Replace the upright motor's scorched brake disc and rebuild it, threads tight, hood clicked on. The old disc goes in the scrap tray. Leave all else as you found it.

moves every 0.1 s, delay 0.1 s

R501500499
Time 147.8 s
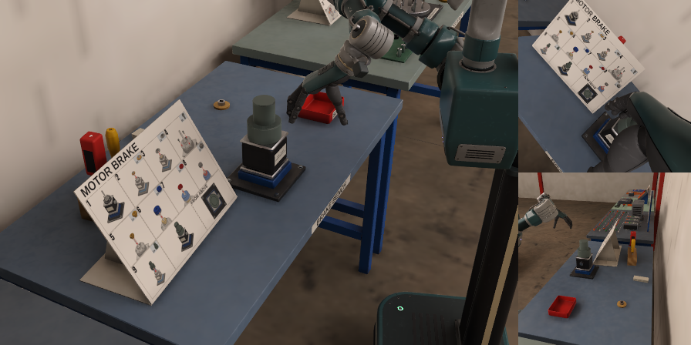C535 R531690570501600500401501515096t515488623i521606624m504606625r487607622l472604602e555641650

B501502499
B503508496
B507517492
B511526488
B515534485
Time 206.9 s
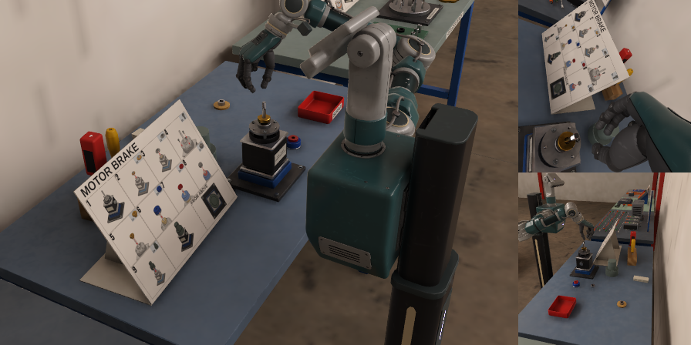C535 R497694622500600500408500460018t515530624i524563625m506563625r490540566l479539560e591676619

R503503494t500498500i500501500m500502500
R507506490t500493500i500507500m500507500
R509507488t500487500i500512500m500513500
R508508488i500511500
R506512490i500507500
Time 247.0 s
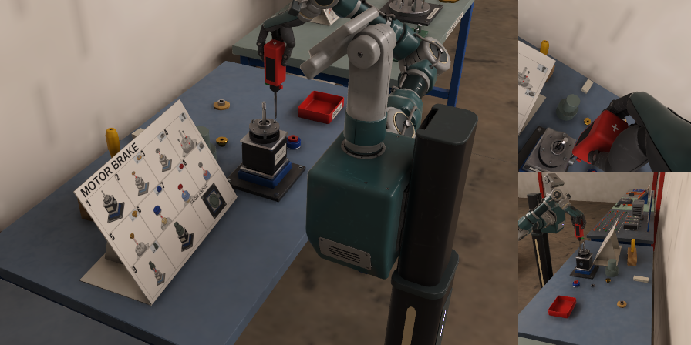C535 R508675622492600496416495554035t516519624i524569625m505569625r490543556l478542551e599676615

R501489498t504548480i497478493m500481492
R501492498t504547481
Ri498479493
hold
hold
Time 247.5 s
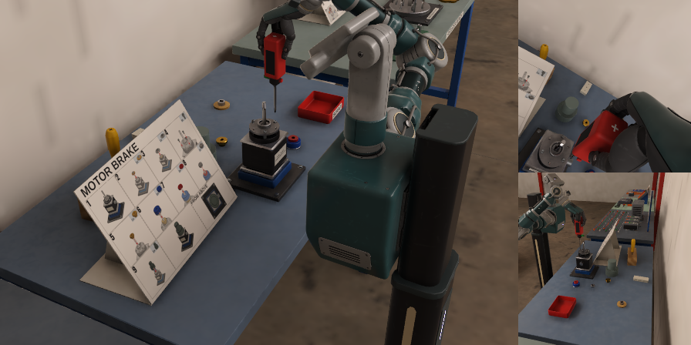C535 R508671622492600496416495554035t515519624i525569625m506569625r490543556l478542551e598674616

R501500497498500501500
R502500496497500501500
R502500497497500501500
hold
hold
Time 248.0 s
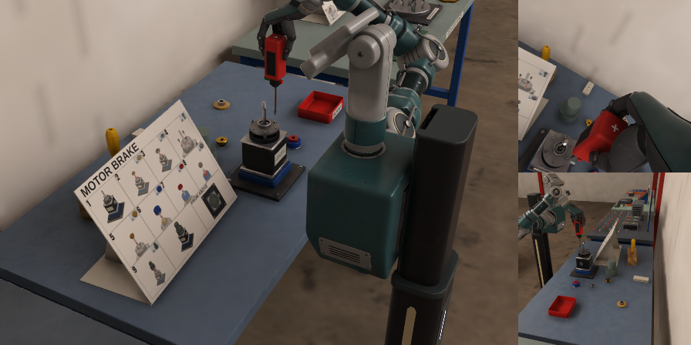C535 R508671622491599493416496554035t515519624i525569625m506570625r490543556l478542551e599675616

R500498498
hold
R500501498
R500505497
R499508497
R499510498
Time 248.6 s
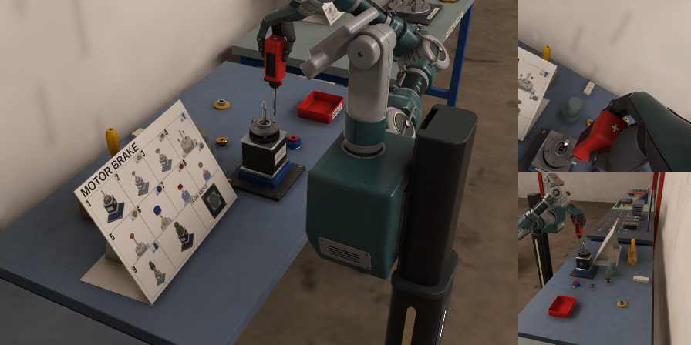C535 R508673621491599493416496554035t515519624i525569625m506570625r490543556l478542551e599675615

R500510498
R500508498
R500508498t505545482m499481492
hold
hold
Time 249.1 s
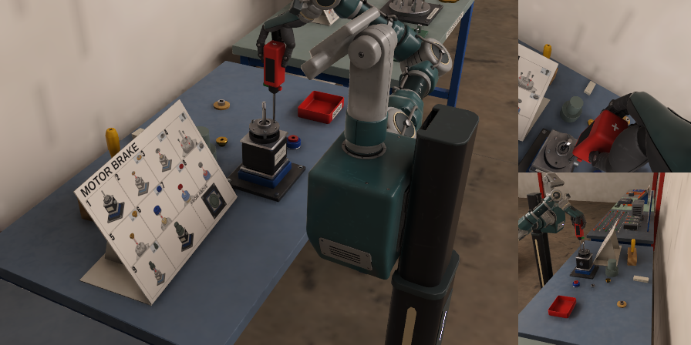C535 R507676621490599493416495554035t515519624i525570625m506570625r490543556l478542551e600677615

hold
hold
hold
hold
hold
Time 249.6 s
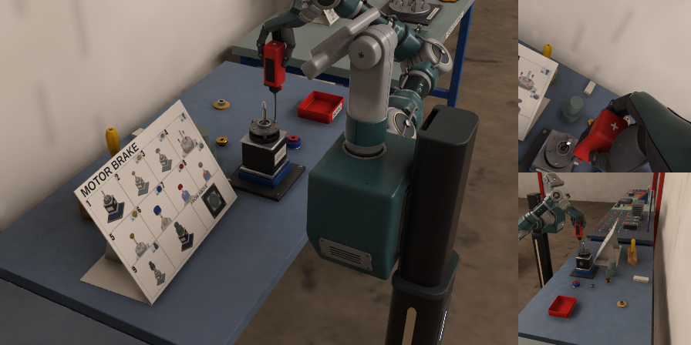C535 R507676621490599493416495554035t516520624i525570625m505570625r490543556l478542551e600677615

hold
hold
R499507499
hold
hold
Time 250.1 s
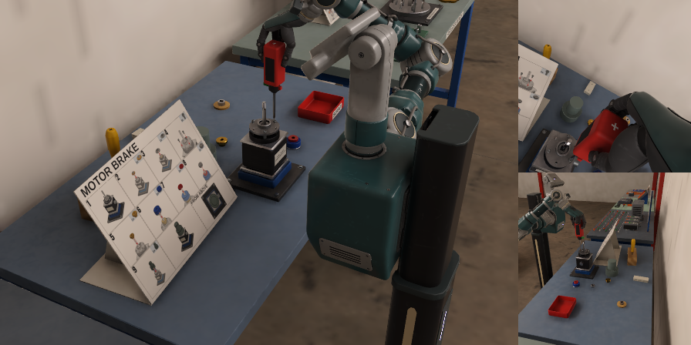C535 R507675621490599493416495554035t516520624i525570625m505570625r490543556l478542551e600677615

hold
hold
hold
Rt503545482i496478492m500481493
R499507500
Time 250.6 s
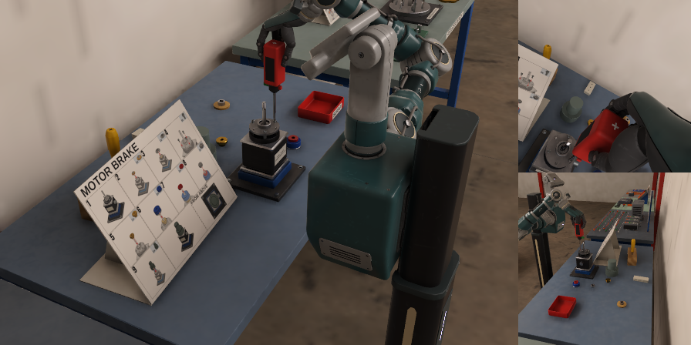C535 R508675621490599493416495554035t516520624i525570625m505570625r490543556l478542551e600677615

R499507500
hold
hold
hold
hold
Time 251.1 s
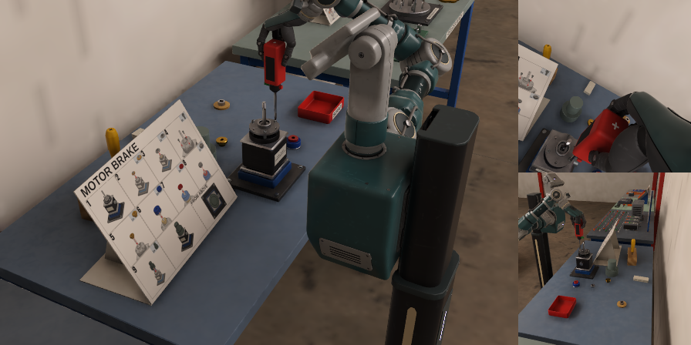C535 R508675621490599493416495554035t516520624i523570625m506570625r490543556l478542551e600677615

hold
hold
R499507499
hold
hold
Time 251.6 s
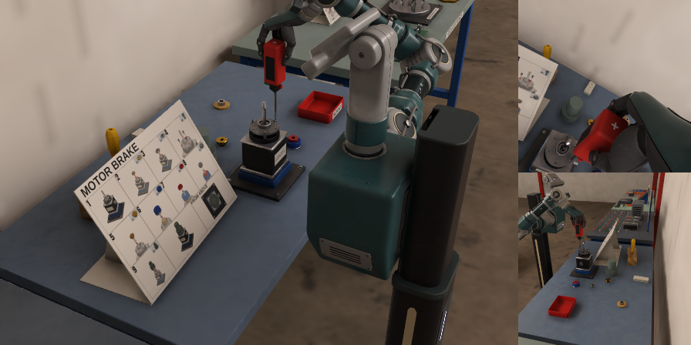C535 R508675621490599493416495554035t516520624i523570625m506570625r490543556l478542551e600677615

R500507499
hold
hold
hold
hold
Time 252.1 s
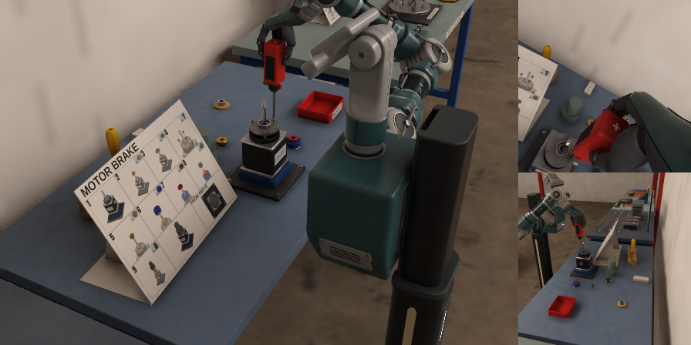C535 R508675621490599493416495554035t515520624i523570625m506570625r490543556l478542551e600677615

hold
hold
R500501497
R500503498
hold
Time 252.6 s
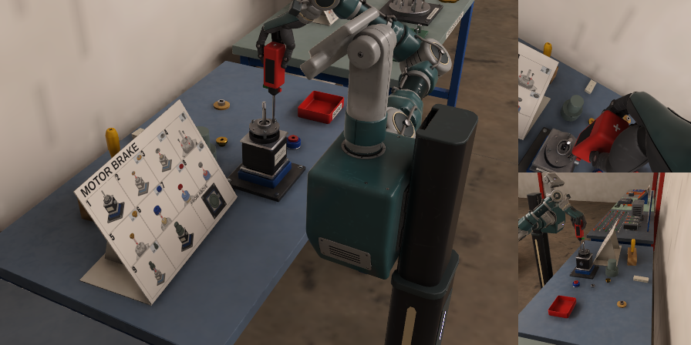C535 R507677621491599493416496554035t515520624i523570625m506570625r490543556l478542551e600677615

R500503499
hold
hold
hold
hold
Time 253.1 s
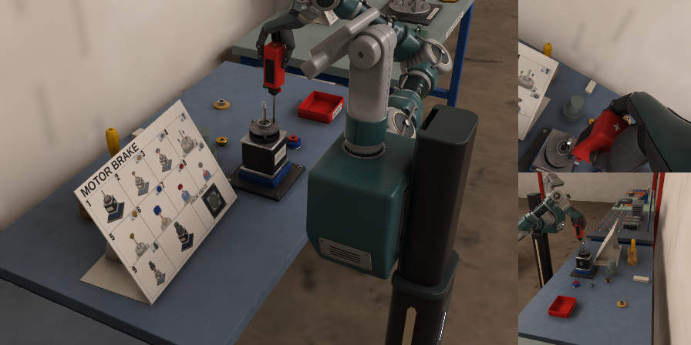C535 R507677621490599493416496554035t515520624i523570625m506570625r490543556l478542551e600677615

hold
hold
R500504499
R500505499
hold
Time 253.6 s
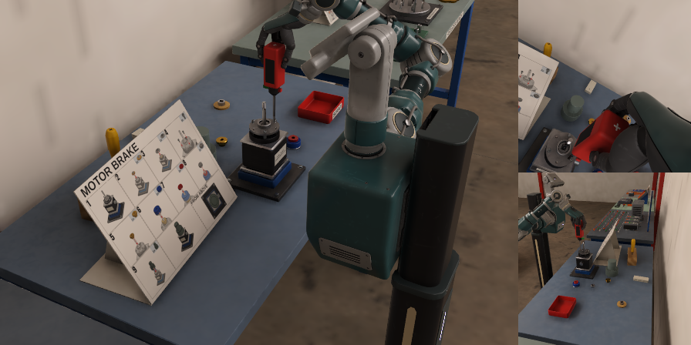C535 R507677621490599493416496554035t515520624i523570625m506570625r490543556l478542551e600677615

hold
hold
hold
hold
hold
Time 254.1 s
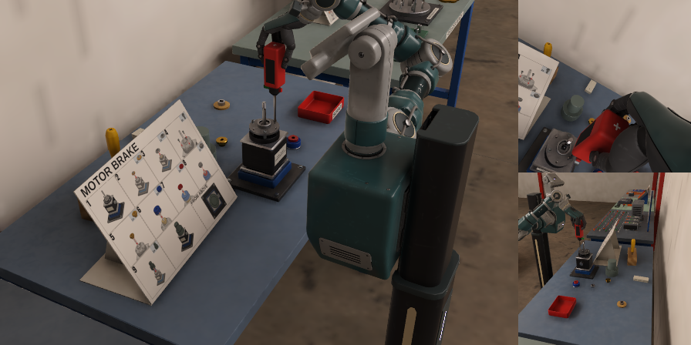C535 R507677621491599493416496554035t515520624i523570625m506570625r490543556l478542551e600677615

R499505499
R499506499
hold
hold
hold
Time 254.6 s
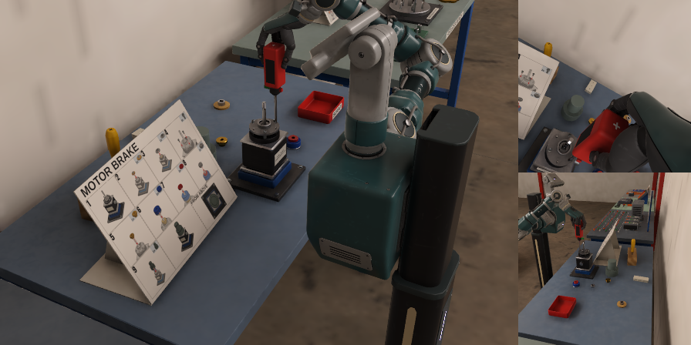C535 R507677621491599493416496554035t515520624i523570625m506570625r490543556l478542551e600677615

hold
hold
hold
hold
hold
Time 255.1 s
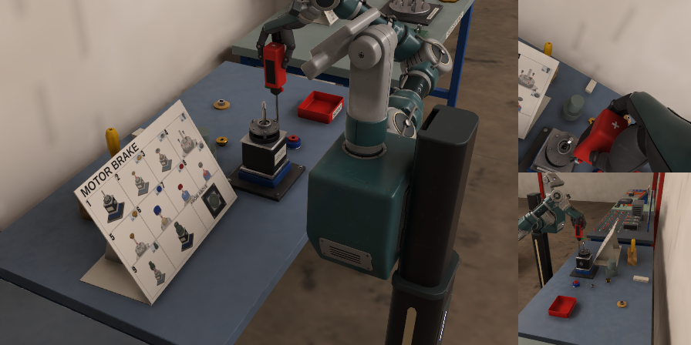C535 R508677621491599493416496554035t515520624i523570625m506570625r490543556l478542551e600677615

hold
hold
hold
hold
R500501498t507545482m499479492
